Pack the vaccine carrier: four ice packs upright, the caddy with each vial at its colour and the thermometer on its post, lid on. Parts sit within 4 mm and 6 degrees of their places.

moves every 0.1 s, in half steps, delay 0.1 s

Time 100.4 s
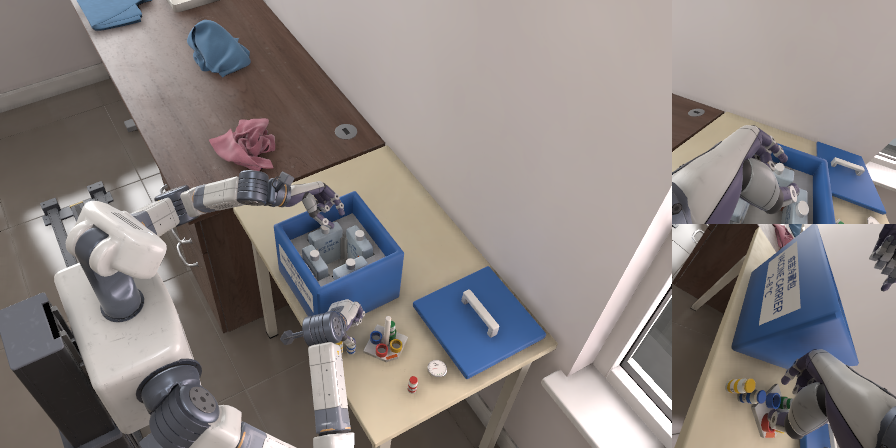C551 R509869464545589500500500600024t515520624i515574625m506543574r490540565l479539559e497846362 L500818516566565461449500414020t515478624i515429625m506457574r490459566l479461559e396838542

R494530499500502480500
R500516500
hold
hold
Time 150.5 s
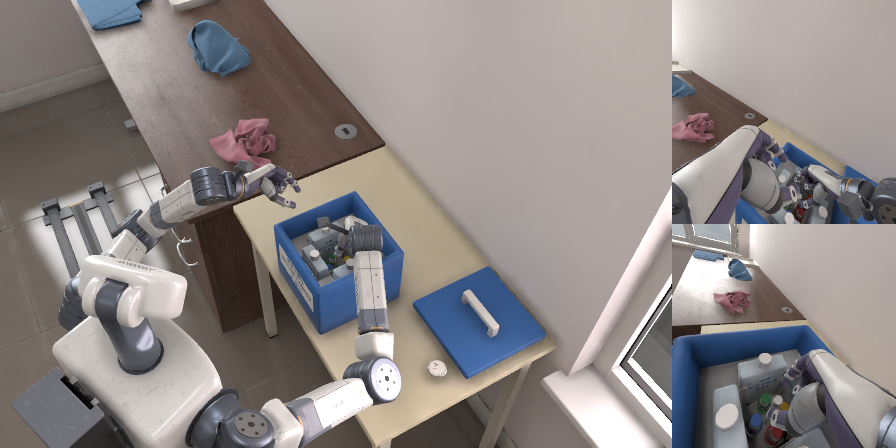C551 R503847519464593509524499597033t515514625i515580626m506543574r490540568l479540559e520828412 L475800517575564486481500402020t515478624i515429625m506457574r490459566l479461559e377829512

R518406476501526504500t500496499r500500498
R534416454501534504500
R549438435502538506500
R559472421502540506500
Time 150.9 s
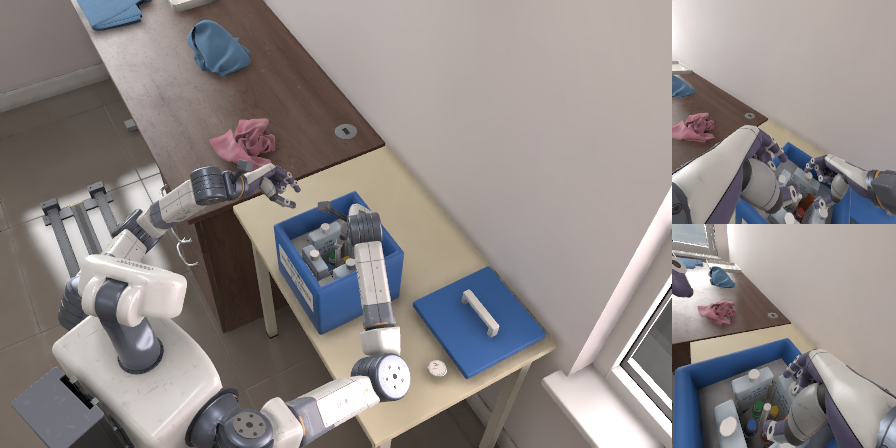C551 R506832514464592516539499592044t515506624i515588625m506543574r490540566l479540559e525823409 L475800517575564486481500402020t515478624i515429625m506457574r490459566l479461559e377829512

R564494415502540506500
R562514416502540506500
R559522421504540505500
R556530424504540505500
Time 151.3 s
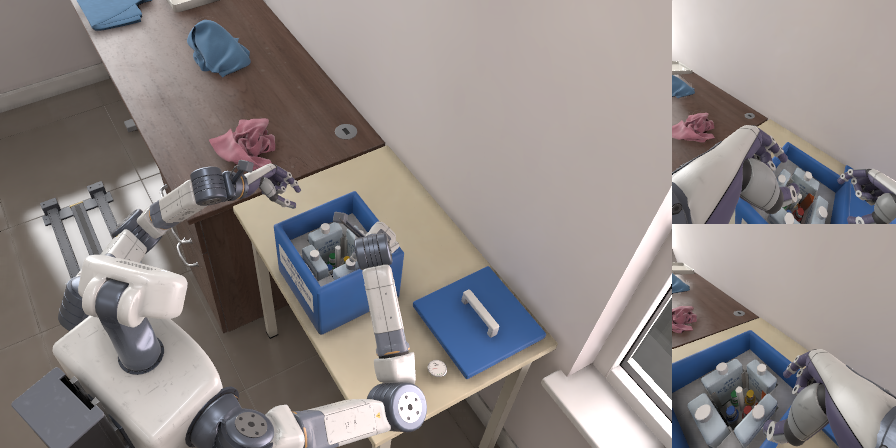C551 R519829498467590528564500577044t515506624i515588625m506543574r490540566l479540559e532827394 L475800517575564486481500402020t515478624i515429625m506457574r490459566l479461559e377829512

R554536425504540505500e512524417
R553540427503540503500
R554544429503540503500
R550546432503540503500
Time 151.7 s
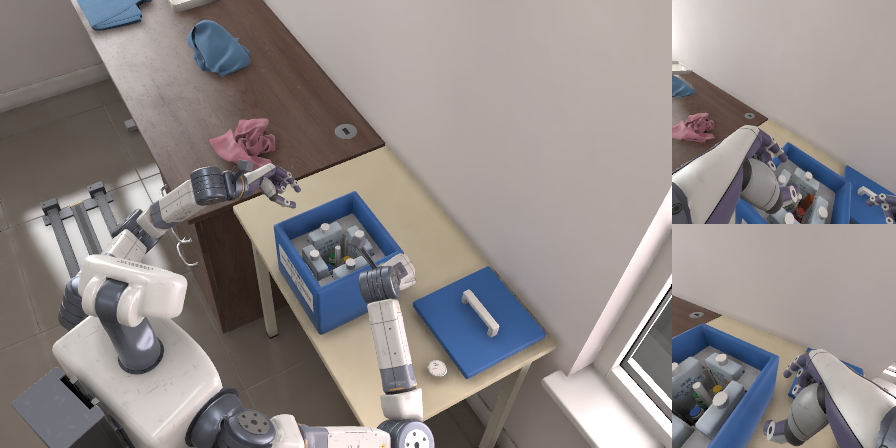C551 R531836483474588539583500556044t515506624i515588625m506543574r490540566l479540559e534833377 L475800517575564486481500402020t515478624i515429625m506457574r490459566l479461559e377829512

R550548432505540503500
R550552432504540501500
R550554432504540501500
R548560433505542503500e484516436
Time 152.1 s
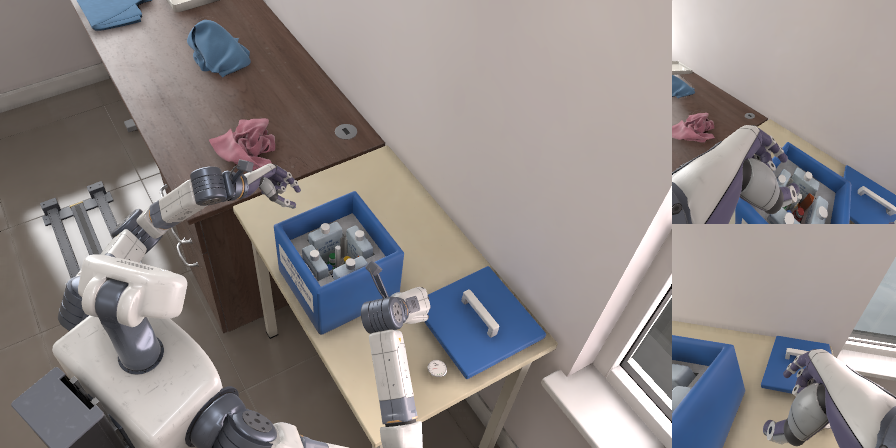C551 R541845469485586548595500530044t515506624i515588625m506543574r490540566l479540559e532838362 L475800517575564486481500402020t515478624i515429625m506457574r490459566l479461559e377829512

R549562435504542501500e484514440
R549568435504540501500
R550574437506540500500
R547584442506540500500
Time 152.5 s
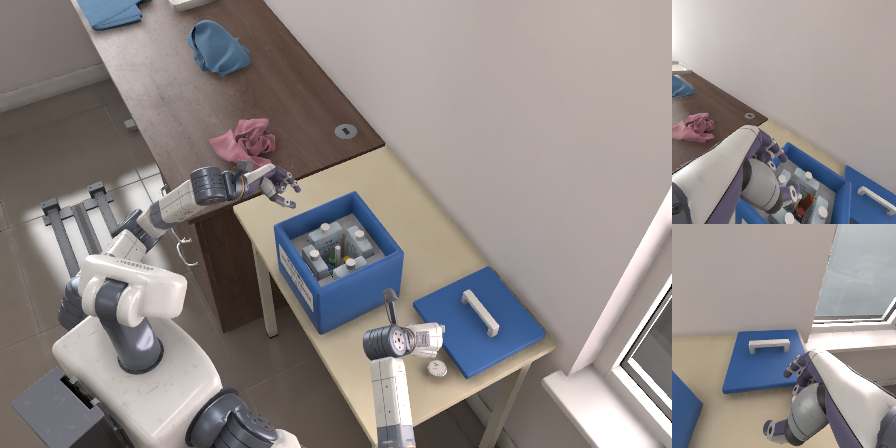C551 R552858456499584554600500501044t515506624i515588625m506543574r490540566l479540559e529841349 L475800517575564486481500402020t515478624i515429625m506457574r490459566l479461559e377829512

R542584452504536499500
R529576470502526499500e478524490
R515558489501518497500e484518501
R506534498e491512505
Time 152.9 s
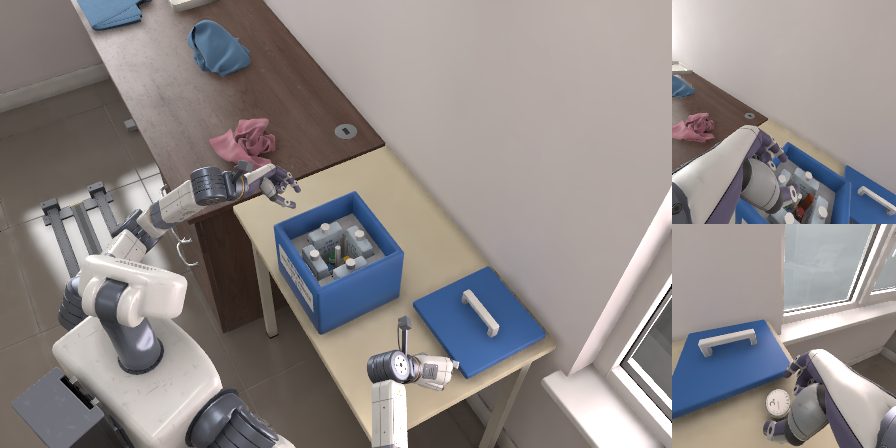C551 R561874446512582555597501477044t515506624i515588625m506543574r490540566l479540559e523846343 L475800517575564486481501402020t515478624i515429625m506457574r490459566l479461559e377829512

hold
hold
hold
hold
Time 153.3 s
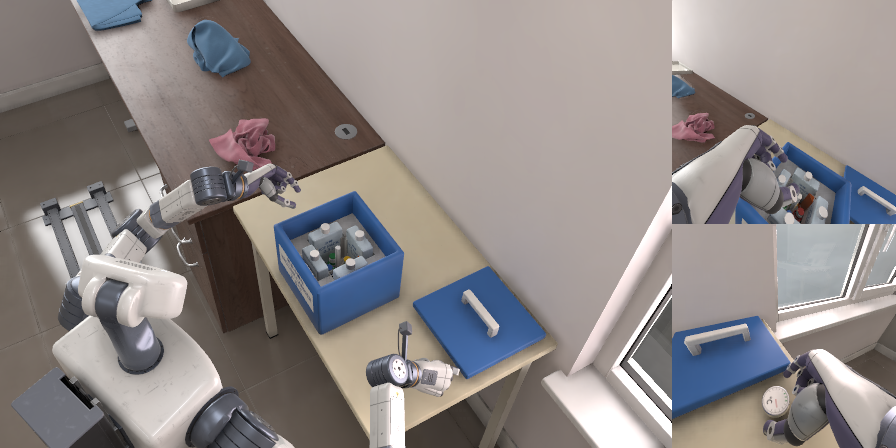C551 R562879446515582555596500473044t515506624i515588625m506543574r490540566l479540559e522848343 L475800517575564486481500402020t515478624i515429625m506457574r490459566l479461559e377829512

R502514506
R504530507t500507500i500494500
R505536509
R502530508t500506500i500494500
R501518504t500504500i500494500
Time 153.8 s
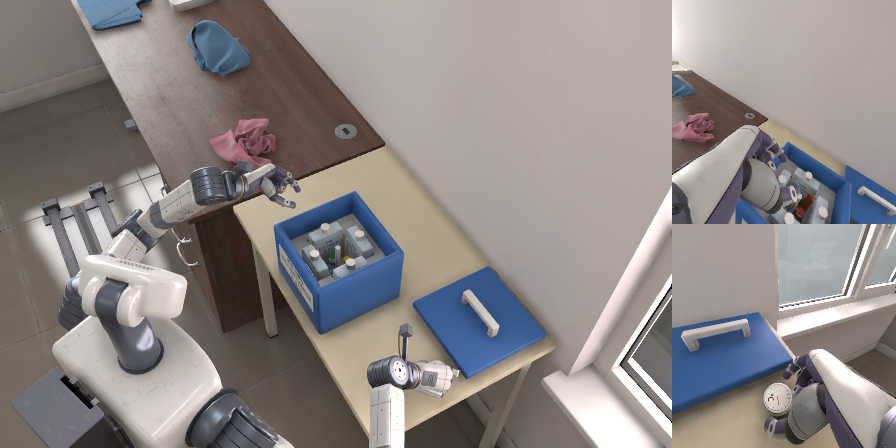C551 R563883447515582555596500473037t515511624i515583625m506543574r490540566l479540559e521850344 L475800517575564486481500402020t515478624i515429625m506457574r490459566l479461559e377829512

Rt500503500
Rt500503500i500495500
R500500500t500504500i500496500
Ri500496500
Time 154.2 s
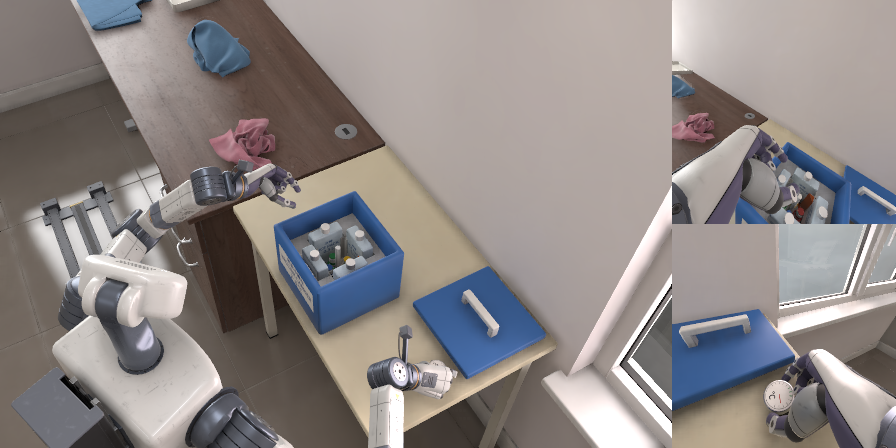C551 R563885447515582555596500473029t515516624i515576625m506543574r490540566l479540559e520850345 L475800517575564486481500402020t515478624i515429625m506457574r490459566l479461559e377829512

Rt500500501i500499500
Rt500506499i500494499m500500499r500500499l500500499
Rt501513498i501487498m500500497r500500497l500500497
Rt501518497i502484497l501500497
Rt501516497m500500497r500500497
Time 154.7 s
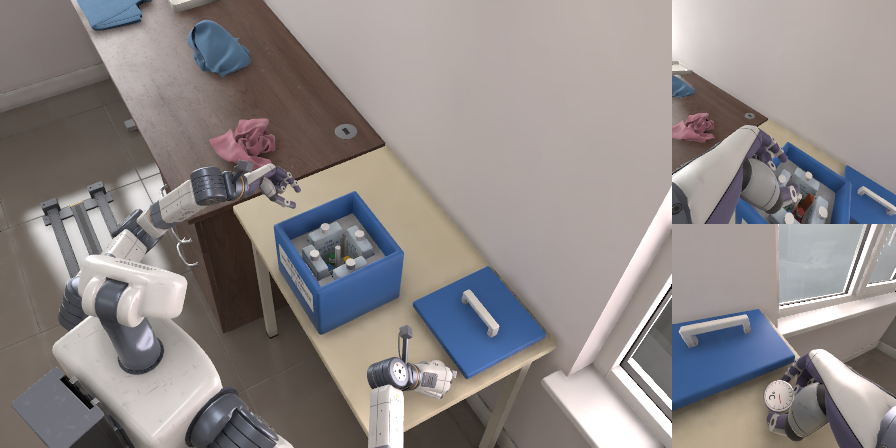C551 R563885447515582555596500473027t515517624i515575625m506543573r490540565l478540558e520850345 L475800517575564486481500402020t515478624i515429625m506457574r490459566l479461559e377829512

Rt501518497i502483497m500500497r500500497l501501498
Rm500500497r500500497l500500498
Rt501517497m500500497r500500497l500500498
R499488503m500500497r500500497l500500498
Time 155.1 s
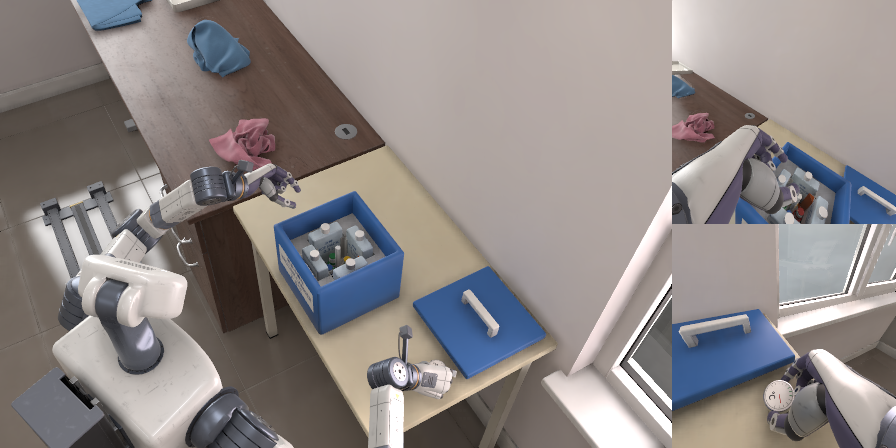C551 R563885447515582555596500473026t515518624i516575625m506544569r490540561l479540555e520850345 L475800517575564486481500402020t515478624i515429625m506457574r490459566l479461559e377829512

R499468503500498500500
R493442511500492500500t502517497m500500497r500501498l500501498
R482426522500482500500e525474505
R469416537500474500500e529472514
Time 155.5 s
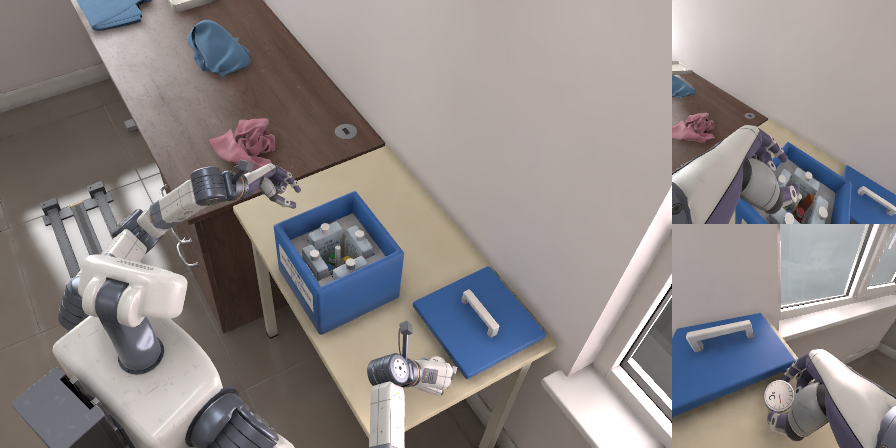C551 R562878449513582556597500477026t515518624i516575625m506544565r491540558l479541552e523848346 L475800517575564486481500402020t515478624i515429625m506457574r490459566l479461559e377829512

R460416548500470500500m500501498r499501499l500501499e527476525
R454418556500468500500e524480537
R451422559500468500500e522480544
R450424561500466500500m500501499r500501499
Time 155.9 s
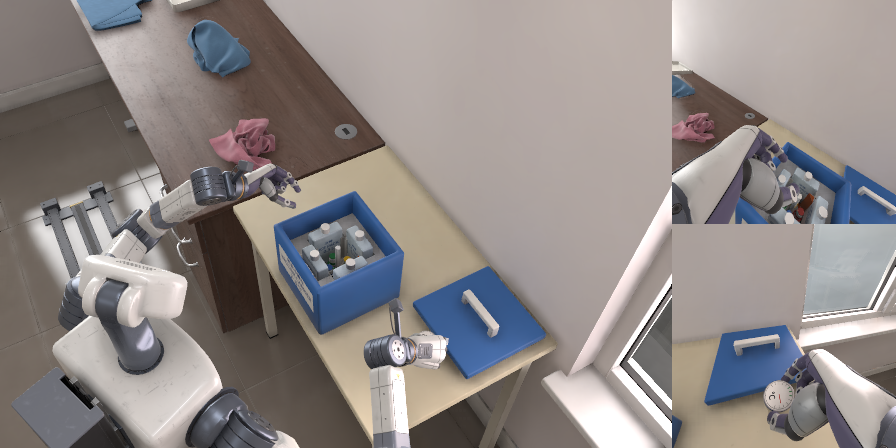C551 R553861459501582557600500498027t515518624i516575625m506545563r490541557l478542551e528843352 L475800517575564486481500402020t515478624i515429625m506457574r490459566l479461559e377829512

R447426565501464502500
R447430565501464502500
R445432567500462500500
R446436569500462500500
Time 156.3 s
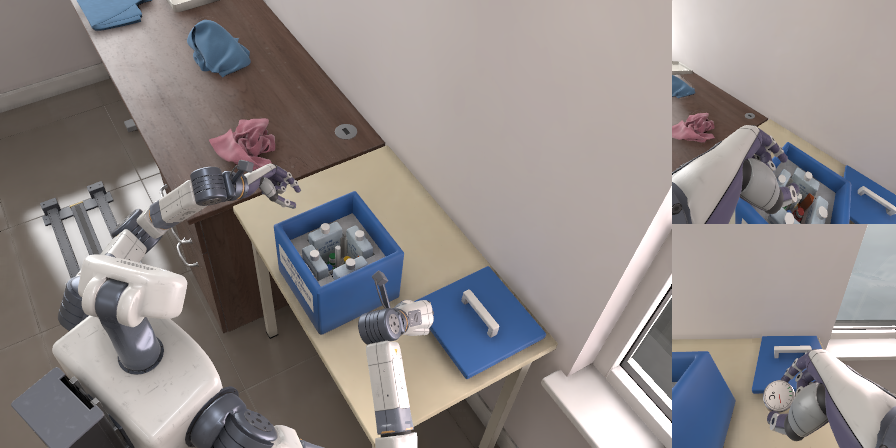C551 R541846472487582556597500523027t515518624i516574625m506545562r490542556l478542551e531840365 L475800517575565486481500402020t515478624i515429625m506457574r490459566l479461559e377829512

R444438570502462499500e511472570
R441440573502462499500e509470570
R441444573500462500500
R438450576500462500500
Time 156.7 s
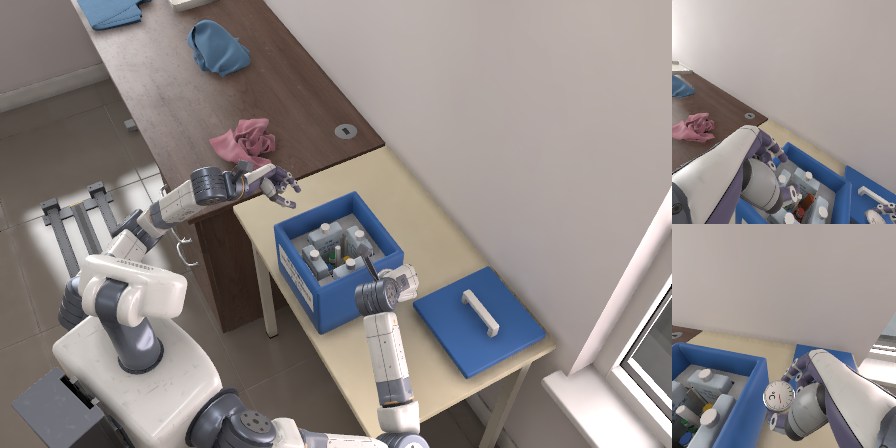C551 R531835484475582551589500545027t515518624i516574625m506545562r490542556l478542551e533835376 L475800517575565486481500402020t515478624i515429625m506457574r490459566l479461559e377829512

R436456578502464499500
R433466581503466501500
R431478582501466502500
R436498578500468500500
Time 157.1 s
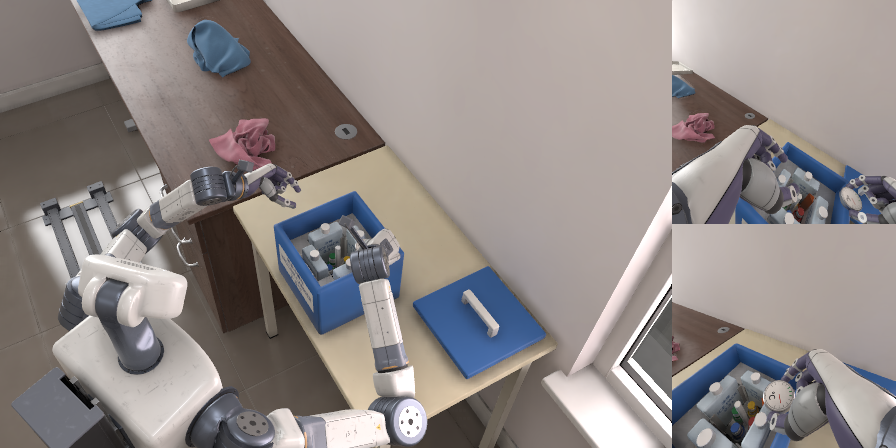C551 R517826500462582543575500567027t515518624i516574625m506545562r490542556l478542551e530830393 L475800517575565486481500402020t515478624i515429625m506457574r490459566l479461559e377829512

R442524570500472500500
R456550553502476499500
R473570534502478499500
R487572519502482499500
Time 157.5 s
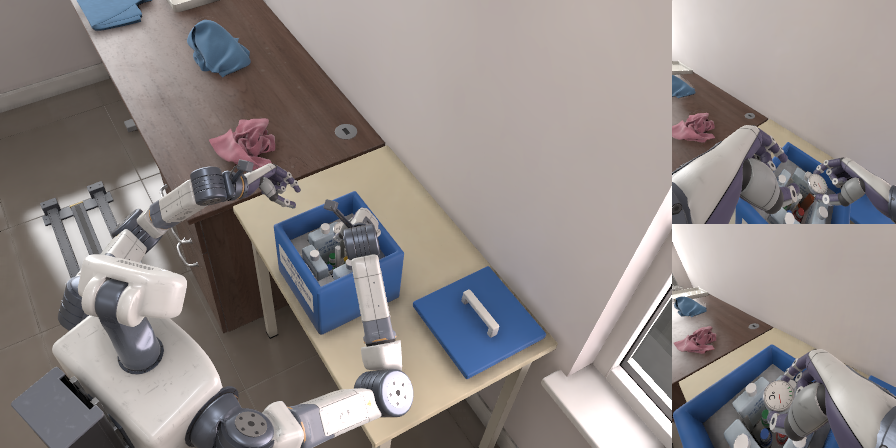C551 R505829514454582534559500581027t515518624i516574625m506545562r490542556l478542551e524829405 L475800517575564486481500402020t515478624i515429625m506457574r490459566l479461559e377829512

R496558508500488500500
R499534503500494500500
R500516500
hold
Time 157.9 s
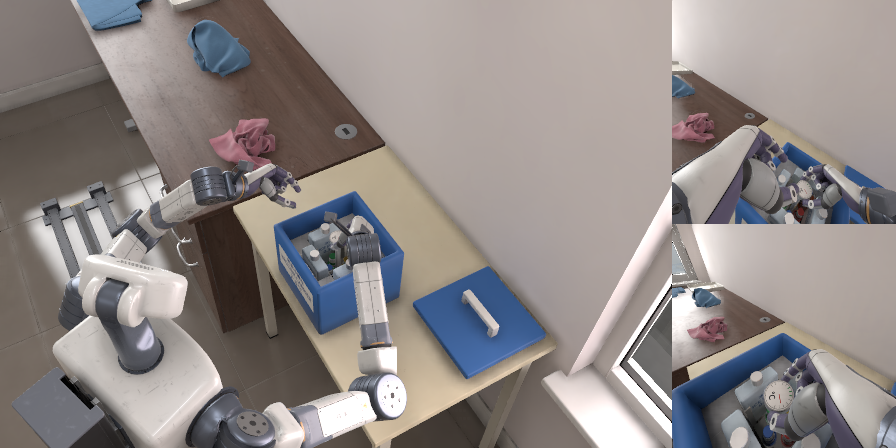C551 R503841517451582529551500586027t515518624i516574625m506545562r490542556l478542551e522834404 L475800517575564486481500402020t515478624i515429625m506457574r490459566l479461559e377829512

hold
hold
hold
R497504499497500499500t503517497r500501499e504494499
R497508499495500497500
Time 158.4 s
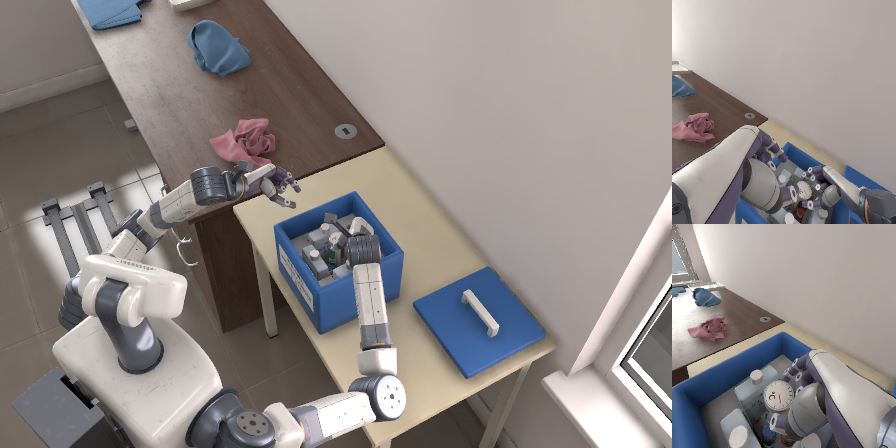C551 R503842517451582529551500586027t515518624i516574625m506545562r490542556l478542551e522834404 L475800517575564486481500402020t515478624i515429625m506457574r490459566l479461559e377829512

R498510501
R498514501497500499500
R500518500
R500518500
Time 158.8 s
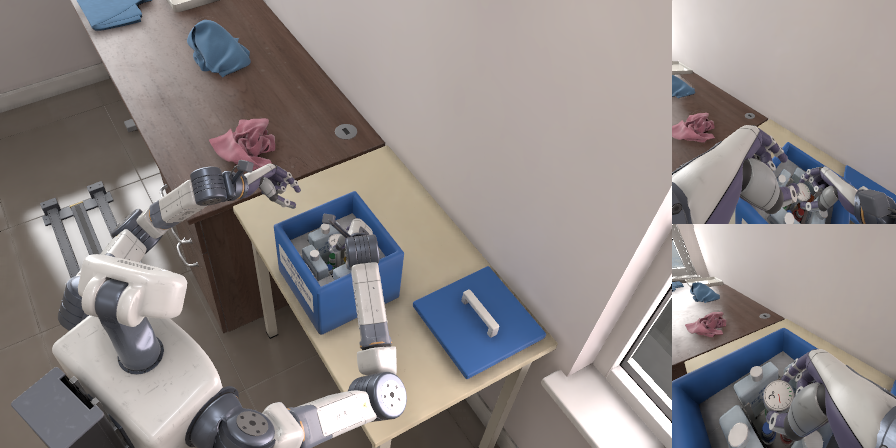C551 R502844516452584527551501586027t516518624i516574625m506545562r490543556l478542551e522833404 L475800517575564486481500402020t515478624i515429625m506457574r490459566l479461559e377829512

R500516500
R499516498
hold
R500504500
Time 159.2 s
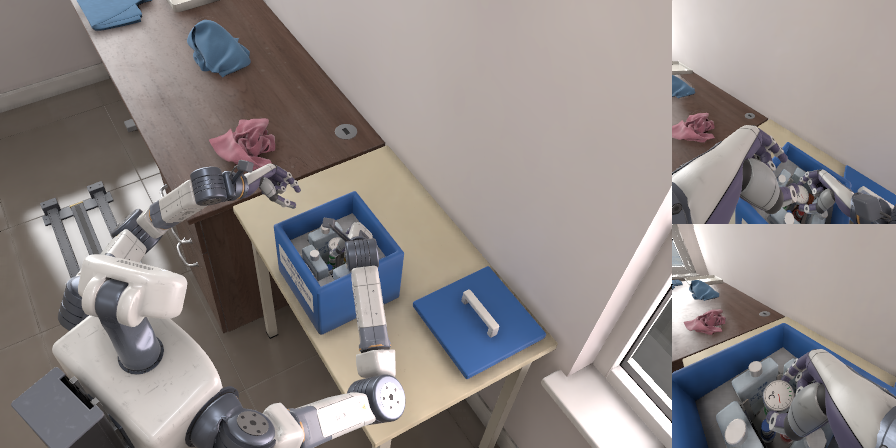C551 R503848516452584527551501586027t516518624i516574625m506545562r490543556l478542551e521835403 L475800517575564486481500402020t515478624i515429625m506457574r490459566l479461559e377829512

hold
hold
hold
Rt500509499i500491499 L481490512500508500500
Rt499500500i500499500 L462480526498518501500
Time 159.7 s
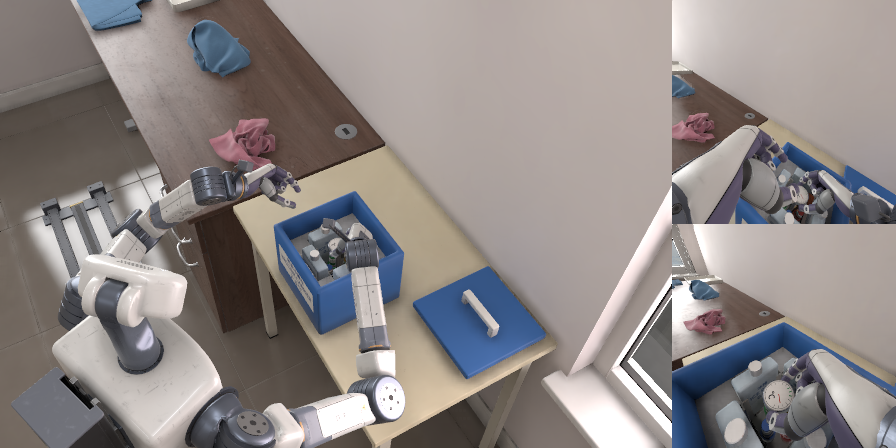C551 R503848516452583527551501586027t516517624i516575625m506545562r490543556l478542551e521835404 L475800518575565485480500402020t515478624i515429625m506457574r490459566l479461559e376829512

Rt500498500i500502500 L439480540497530499500
R500496500t500499500i501500500 L430490545499538498500
R505478496i501500500 L425500548500540500500
R513454494499502498500 L429506547500538500500
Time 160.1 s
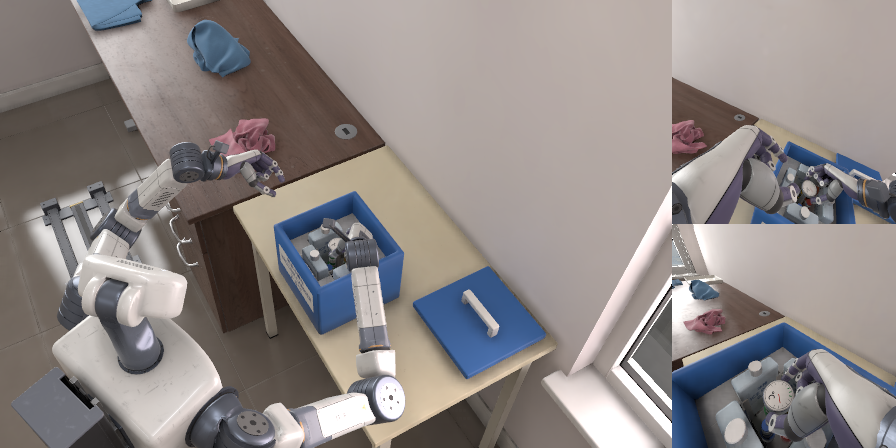C551 R503847516452584527551501586030t516515624i516576626m506545562r490543556l478542551e521835404 L463797524570564469460500408020t515478624i515429625m506457574r490459566l479461559e364828512

R529434487499506498500 L441514539499530498500
R548426479499510498500i499501500m500499505r500499502l500500502 L456520528499522498500
R570436470499512496500t499501500m500499506r500498506l500499504 L477516513500512500500
R589452462497512497500m500500506r500499504l501497504
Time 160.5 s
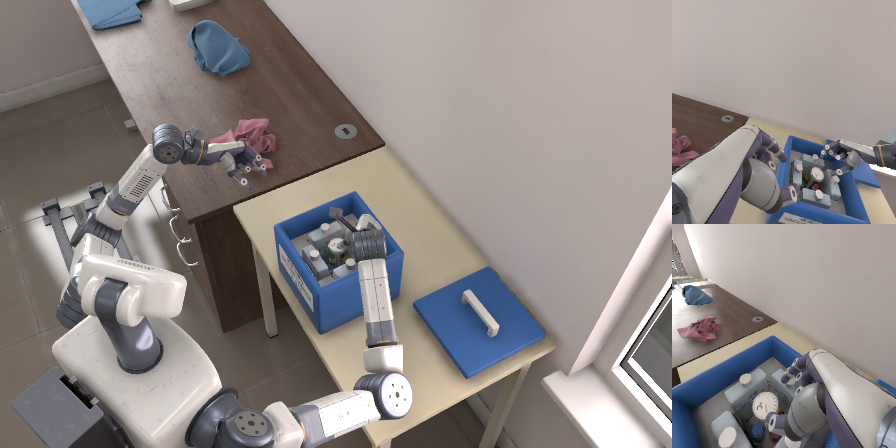C551 R512833512456585529556501583030t516516624i516577626m506544566r490542558l478541553e526828402 L451800531563564456443500418020t515478624i515429625m506457574r490459566l479461559e352829509

R598470459497514497500m500500506r500499507l501498505
R600484459497514497500m500499505l500500503e531478459
R600494459497516497500m500499504r500499504l500500503
R602500458497516497500r500500502
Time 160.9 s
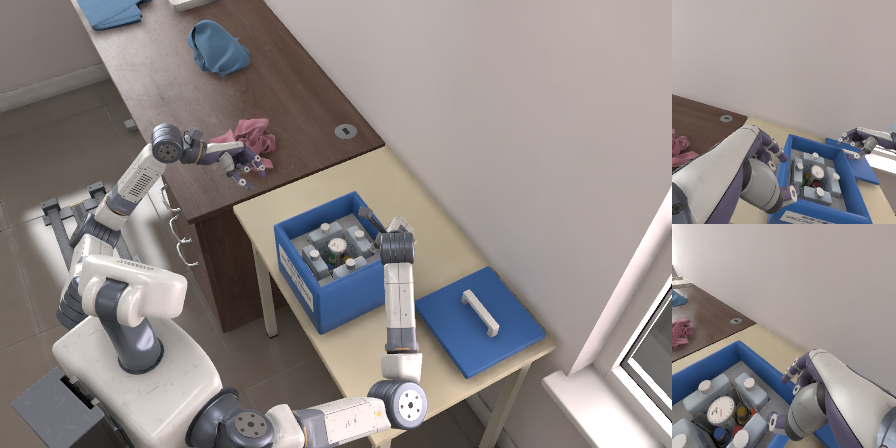C551 R532828504461586532564501577029t515517624i515577626m506544573r490540565l478540558e533824395 L451800531563564456443500418020t515478624i515429625m506457574r490459566l479461559e352828509

R603510460496516495500m500500501
R603516460496516495500m500500501l501500501
R601522461496516495500
R599526461497516497500l500500501
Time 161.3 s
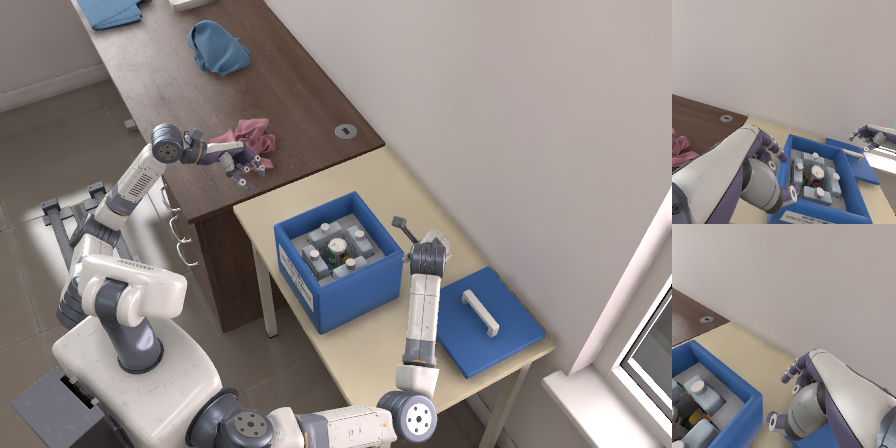C551 R554831496467588534572501569029t515517624i515577626m506543574r490540566l479539559e536823388 L451800531563564456443500418020t515478624i515429625m506457574r490459566l479461559e352829509

R597530462497516497500
R595536462497516497500
R594544465496516495500
R592550465496516495500
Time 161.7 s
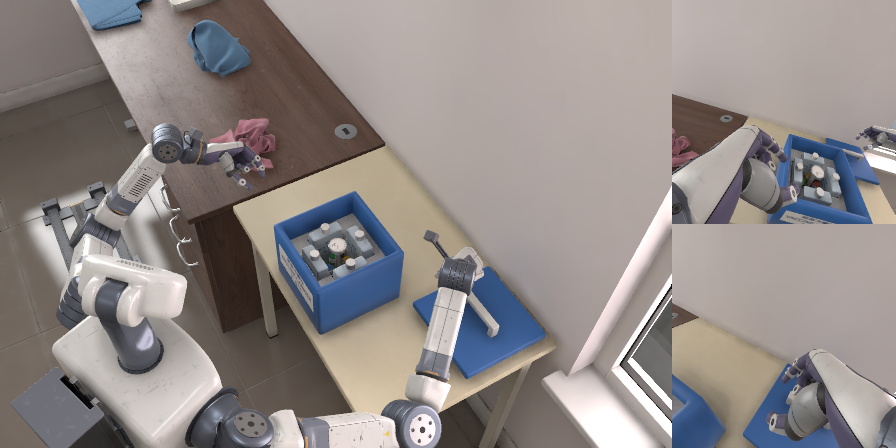C551 R571837489472589535579501562029t515517624i515577626m506543574r490540566l478539560e537823384 L451800531563564456443500418020t515478624i515429625m506457574r490459566l479461559e352829509

R587558469497516497500e503500491
R581566471497516497500
R568576477497514497500
R550582485497512497500
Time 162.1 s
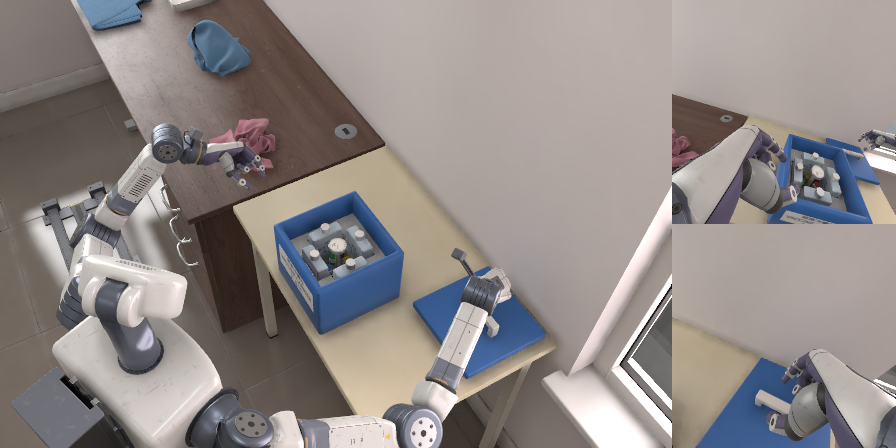C551 R589850483478591536585500553029t515517624i515577626m506543574r490540566l478539560e537823382 L451800531563564456443500418020t515478624i515429625m506457574r490459566l479461559e352829509

R528574496
R509556501499506498500
R501530502
R498510501
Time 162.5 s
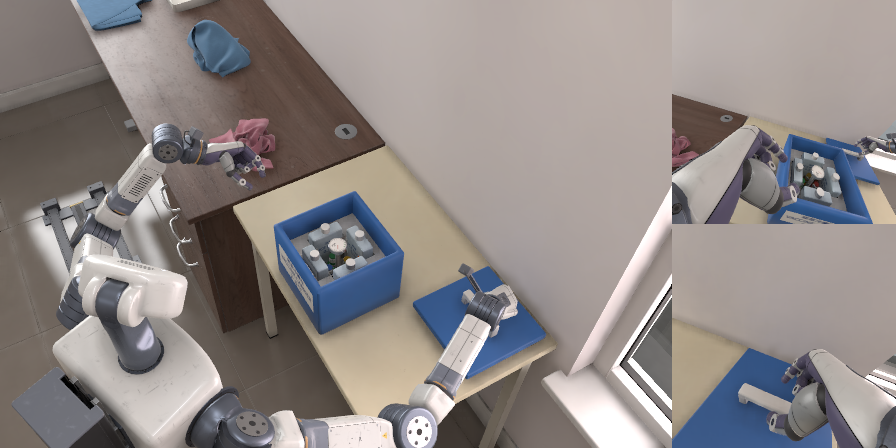C551 R594864482481591536588500548029t515517624i515577626m506543574r490540566l478539560e535827384 L451801531563564456443500418020t515478624i515429625m506457574r490459566l479461559e352829509

hold
R500500500
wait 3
R499518504t500505500i500495500
R498536507
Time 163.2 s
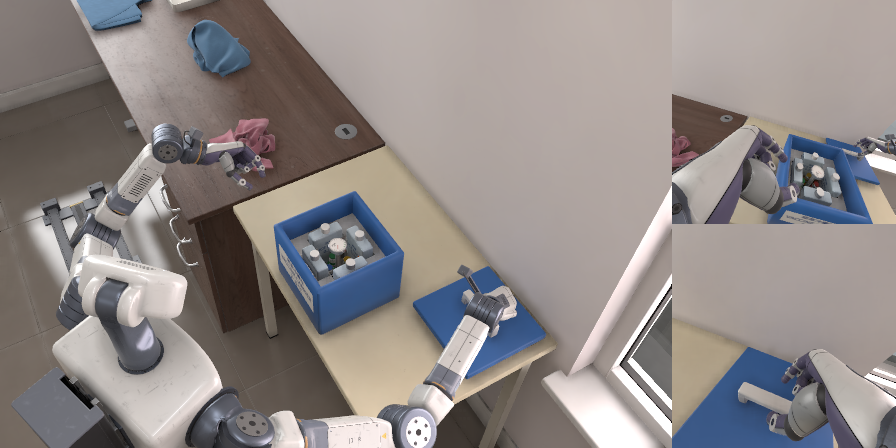C551 R594865482481591536588500548027t515517624i515576626m506543574r490540566l478539560e535827384 L451800531563564456443500418020t515478624i515429625m506457574r490459566l479461559e352829509

R496546508t500505500i500495500
R498538507t500504500i500495500
R497524505t500504500i500495500 L500500500
Rt500504500i500495500
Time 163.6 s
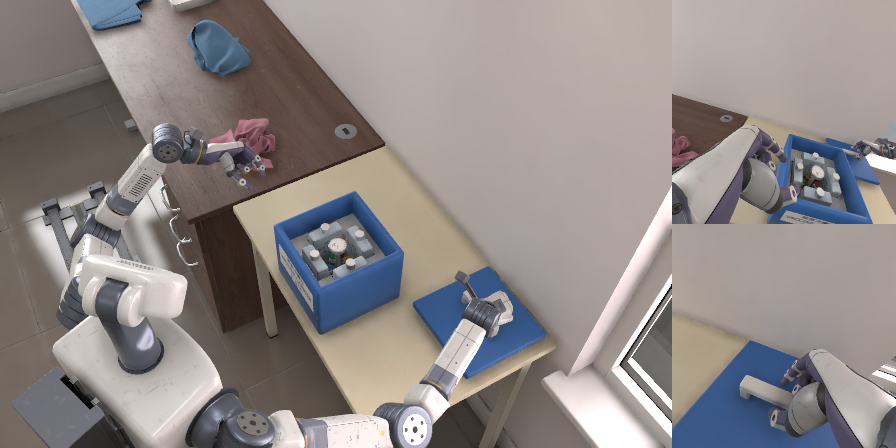C551 R593872483481591536588500548019t515523624i515570626m506543574r490540566l478539560e533829386 L451801531563564456443500418020t515478624i515429625m506457574r490459566l479461559e352829509

Rt500504500i500495500
Rt500504500i500495500
Rt500504500i500494500
Rt499504500i500494500
